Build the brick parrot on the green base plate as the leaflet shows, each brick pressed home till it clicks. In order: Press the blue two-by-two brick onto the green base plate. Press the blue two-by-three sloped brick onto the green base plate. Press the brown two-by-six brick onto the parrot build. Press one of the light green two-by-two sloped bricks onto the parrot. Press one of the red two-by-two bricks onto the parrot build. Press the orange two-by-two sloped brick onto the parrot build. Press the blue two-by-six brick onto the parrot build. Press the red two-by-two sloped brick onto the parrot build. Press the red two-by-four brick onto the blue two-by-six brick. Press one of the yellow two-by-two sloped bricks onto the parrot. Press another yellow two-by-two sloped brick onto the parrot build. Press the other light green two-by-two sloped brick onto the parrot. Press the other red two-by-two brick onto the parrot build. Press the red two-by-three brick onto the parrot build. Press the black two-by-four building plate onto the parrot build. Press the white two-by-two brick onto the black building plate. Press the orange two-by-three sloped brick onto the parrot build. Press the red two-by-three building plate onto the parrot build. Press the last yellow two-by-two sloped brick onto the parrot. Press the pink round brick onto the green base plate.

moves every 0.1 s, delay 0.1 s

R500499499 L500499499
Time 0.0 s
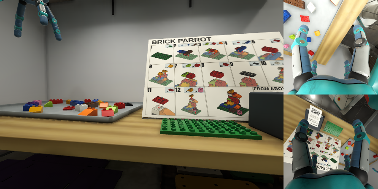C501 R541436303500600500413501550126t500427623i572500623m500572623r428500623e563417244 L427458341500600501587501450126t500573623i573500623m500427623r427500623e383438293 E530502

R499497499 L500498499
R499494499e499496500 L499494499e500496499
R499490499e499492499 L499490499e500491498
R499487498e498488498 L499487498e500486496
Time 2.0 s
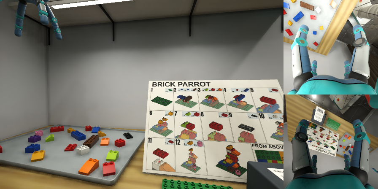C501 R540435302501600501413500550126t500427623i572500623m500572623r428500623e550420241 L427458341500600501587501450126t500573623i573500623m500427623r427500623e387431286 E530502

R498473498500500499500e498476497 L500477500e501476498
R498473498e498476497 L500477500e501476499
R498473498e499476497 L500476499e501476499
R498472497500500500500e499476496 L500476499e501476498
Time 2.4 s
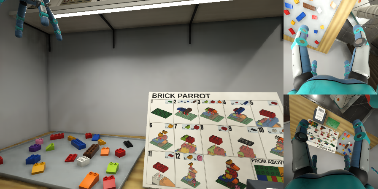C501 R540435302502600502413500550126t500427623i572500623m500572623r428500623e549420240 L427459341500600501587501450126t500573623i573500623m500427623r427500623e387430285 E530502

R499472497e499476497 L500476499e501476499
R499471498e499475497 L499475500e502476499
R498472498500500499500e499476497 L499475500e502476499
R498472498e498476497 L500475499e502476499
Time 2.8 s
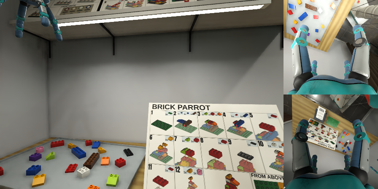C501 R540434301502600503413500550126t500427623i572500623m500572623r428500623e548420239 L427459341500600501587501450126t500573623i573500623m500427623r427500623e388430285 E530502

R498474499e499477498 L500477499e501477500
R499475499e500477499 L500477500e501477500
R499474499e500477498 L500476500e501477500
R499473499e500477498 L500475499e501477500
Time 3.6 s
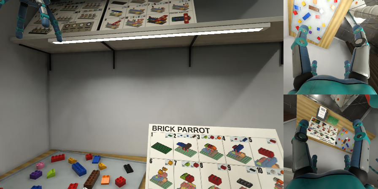C501 R539433300502600504413500550126t500427623i572500623m500572623r428500623e548420238 L427459342500600501587501450126t500573623i573500623m500427623r427500623e388430285 E530502

R500482499e502477497 L500483499e498481501
R500486499e502482497 L499486499e499486501
R499490499e500490499 L499490499e500491501
R499494499e500496500 L500494499499500500500e501496501
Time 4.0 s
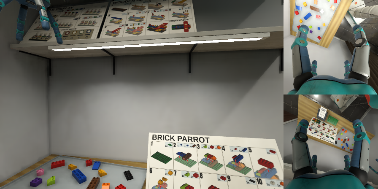C501 R539434300502600503413500550126t500427623i572500623m500572623r428500623e548419237 L427461341499600501587501450126t500573623i573500623m500427623r427500623e387430285 E530502

Re500499500 L500497500e501498501
hold
hold
hold
hold
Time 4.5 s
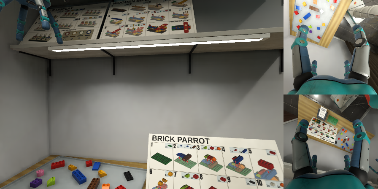C501 R539434300502600503413500550126t500427623i572500623m500572623r428500623e549419237 L427461342499600501587501450126t500573623i573500623m500427623r427500623e388430285 E530502

B500500504
B499500512
B498500522
R503498498501501497500 L497498497 B498501531
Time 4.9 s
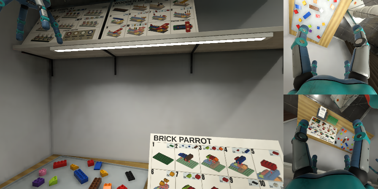C501 R539434300502600503413500550126t500427623i572500623m500572623r428500623e548419237 L427461342499600500587501450126t500573623i573500623m500427623r427500623e387430285 E530502

R503497498501502496500 B498502538
R502498500 B497503546
R503499502500501499500 B496503554
R503499501500500498500 B496504562
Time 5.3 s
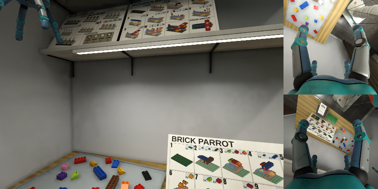C501 R541434300506600504414503552126t500427623i572500623m500572623r428500623e548419237 L427461341499600500587501450126t500573623i573500623m500427623r427500623e388430285 E530502

R501498499501500498500 L499498498 B495506568
R501498500501501498500 B495508573
R502498500 L499499499 B494509579
R502499501500500499500 L499499500500499500500 B494511583
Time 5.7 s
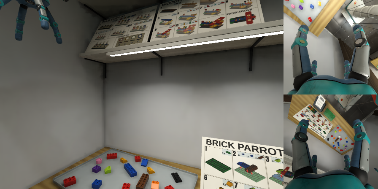C501 R542434301509600505415505552126t500427623i572500623m500572623r428500623e548419238 L427461341499600501587501450126t500573623i573500623m500427623r427500623e387431285 E530502

R502498500500500499500 B493513588
R500498499500501499500 B494515588
R501499500500501499500 B493518589
R502499501 B494519592
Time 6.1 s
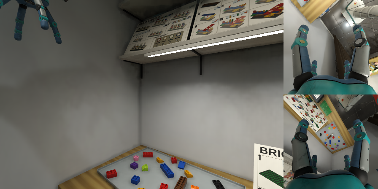C501 R542434301510599505415506553126t500427623i572500623m500572623r428500623e547420238 L426460341499600501587501451126t500573623i573500623m500427623r427500623e387431285 E530502

R502498500501500499500 L499499500 B494521593
B496524591
B497526589
B498527588
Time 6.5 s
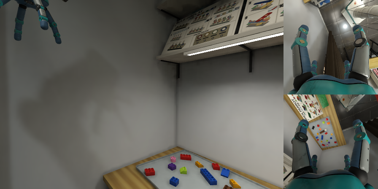C501 R543433301511599506415506553126t500427623i572500623m500572623r428500623e548419238 L426460341499600501587501451126t500573623i573500623m500427623r427500623e387431285 E530502

B500530579
B500531571
R499499499 L501499500 B501533558
R500499499500500501500 B501535547
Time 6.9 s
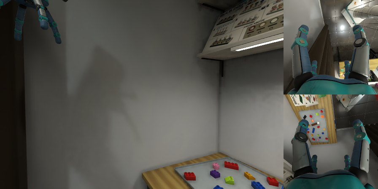C501 R543433301511599506415506553126t500427623i572500623m500572623r428500623e548419238 L426461341500600501587501451126t500573623i573500623m500427623r427500623e387431285 E530502

R499500500 B501536541
R499499500499500501500 B501537532
R498498499 L501499500 B501538525
R498499499500499501500 L501499500500501500500 B500539516
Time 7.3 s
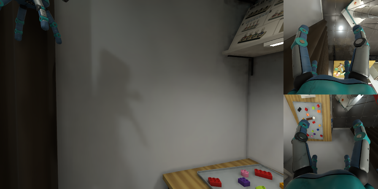C501 R542434301510599505415506553126t500427623i572500623m500572623r428500623e548420238 L427461341500600501587501451126t500573623i573500623m500427623r427500623e388431285 E530502

R499499499500499502500 B500540510
B501540511
B504540512
B508541515
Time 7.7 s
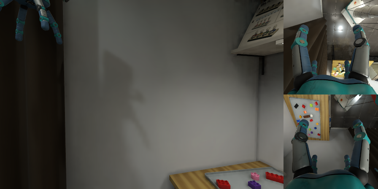C501 R542434300508600505415504552126t500427623i572500623m500572623r428500623e548419238 L427460341499600501587501450126t500573623i573500623m500427623r427500623e388431285 E530502

B513542516
R502500503500500499500 B518542523
R502499501 B522542532
R501498500500501499500 B525543540
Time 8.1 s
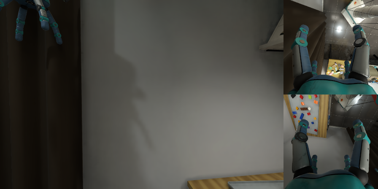C501 R542434301509600505415505552126t500427623i572500623m500572623r428500623e548419238 L427461342499600501587501450126t500573623i573500623m500427623r427500623e387431285 E530502

R501498500500501499500 B528544547
R502499502500501499500 L499499501 B530545553
R502499502500500499500 L499499501 B532546559
R501499500500500499500 B533547561
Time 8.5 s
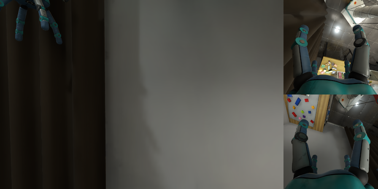C501 R543434301510599505415506553126t500427623i572500623m500572623r428500623e547420238 L426461342500600501587501450126t500573623i573500623m500427623r427500623e387431285 E530502

R501498499501500499500 B534549561
B533551557
B531553555
B528554550
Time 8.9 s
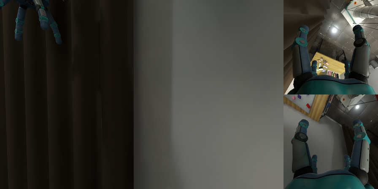C501 R543433301511599506416506553126t500427623i572500623m500572623r428500623e548419237 L426460341500600501587501450126t500573623i573500623m500427623r427500623e387431285 E530502

B526556543
B522558534
R499499500 B518559525
R498499499499500501500 L500499500 B513560515
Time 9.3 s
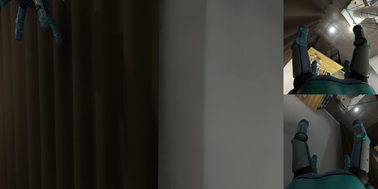C501 R543434301511599506416506553126t500427623i572500623m500572623r428500623e548419237 L426461341499600501587501450126t500573623i573500623m500427623r427500623e387431285 E530502

R497499498 B508561504
R497499498500500501500 B503562493
R496498496 L499498497
R497497496500499501500
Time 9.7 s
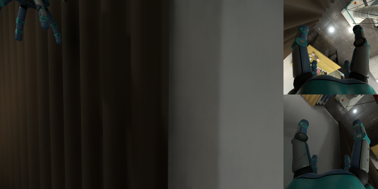C501 R542434301510599505415506553126t500427623i572500623m500572623r428500623e548419238 L427461342500600501587500450126t500573623i573500623m500427623r427500623e388431285 E530502

R501499499500499501500
R500500501500500499500
R499497499
R499498499
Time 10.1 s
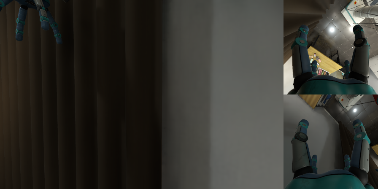C501 R542434301510599505415506553126t500427623i572500623m500572623r428500623e548420238 L427461342500600501587501450126t500573623i573500623m500427623r427500623e388430285 E530502

R501499500500500501500
R501500501
R500498499500500501500 L502498499
R498499498
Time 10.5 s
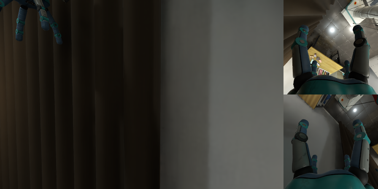C501 R542434301509600505415505553126t500427623i572500623m500572623r428500623e547420238 L427460342499600500587501450126t500573623i573500623m500427623r427500623e387430285 E530502

R496498497 L495499498 B501499505 E494503
E476511
R503499501 L503500502 E448523
R504499502 L504499501 E416536
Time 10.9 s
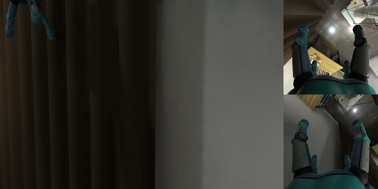C503 R536433304508600505411505545126t500427623i572500623m500572623r428500623e547418241 L417460335499600500591501458126t500573623i573500623m500427623r427500623e383430275 E525504

E386549
L497498496 E362559
E346566
E338570
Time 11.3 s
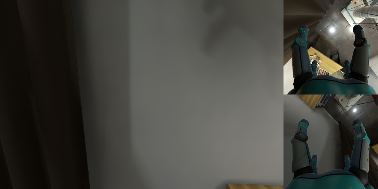C516 R492427311505599509400505493126t500427623i572500623m500572623r428500623e533414264 L374455277499600500599501510126t500573623i573500623m500427623r427500623e375424209 E494517

E340569
E351565
E370557
E396545
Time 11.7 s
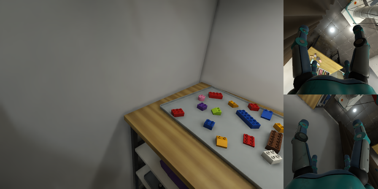C533 R442421290498599510425505434126t500427623i572500623m500572623r428500623e504407278 L370448192499600500573501569126t500573623i573500623m500427623r427500623e413418138 E456534

L500499500 E428531
hold
hold
hold
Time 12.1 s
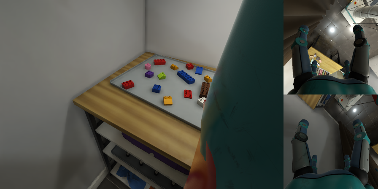C539 R429419275496600509444505418126t500427623i572500623m500572623r428500623e492405278 L382446162499600500554501584126t500573623i573500623m500427623r427500623e437416120 E442540

hold
hold
hold
hold
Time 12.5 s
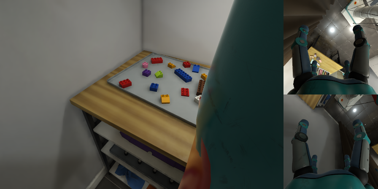C539 R429419275496600509444505417126t500427623i572500623m500572623r428500623e492405278 L383446161499600500553501585126t500573623i573500623m500427623r427500623e438416120 E442540

R503500502 L506510495
R506501504 L511521491
R507501503 L511522491
R507501503 L509517492
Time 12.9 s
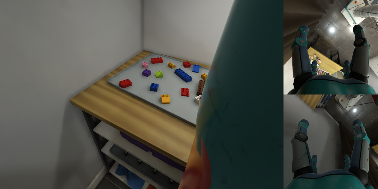C539 R431420276496599509444505417126t500427623i572500623m500572623r428500623e496401281 L386453159499600500553501585126t500573623i573500623m500427623r427500623e437423113 E442540

R506501504 L507515494
R506501505e510493511 L507515495
R506501504e509494512 L507515494
R507501503e509494511 L507515495500501500500
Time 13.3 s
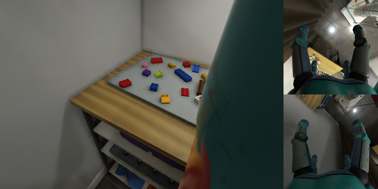C539 R433421278496600509444505417126t500427623i572500623m500572623r428500623e500398285 L389460156499600500553501585126t500573623i573500623m500427623r427500623e433435106 E442540

R506501503e509495508 L507514495e486535492
R505501503e507496507 L506511495e499517494
R506501503e506497508 L507510493e506509493
R507500503e506497508 L507508494500499500500
